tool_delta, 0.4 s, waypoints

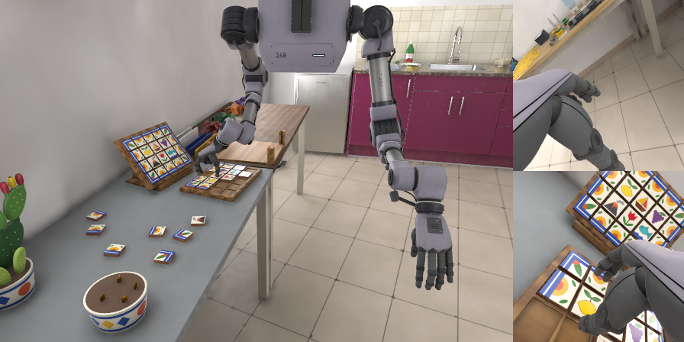R -210 609 1332, 0 100 0, -92 0 39, 64, tips 15 7 125, 24 87 126, 5 86 125, -11 40 66, -27 38 59. L 396 593 706, 0 100 0, 20 0 98, 96, tips 15 12 123, 26 -105 124, 5 -106 125, -16 -106 122, -40 -102 103. Base. Camera 676, -1 41 91, 100 2 0

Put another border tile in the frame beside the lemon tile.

R646496489500500482502t500499500i500501500m500501500r500500500l500500500 L499499499500500500500 B500500500
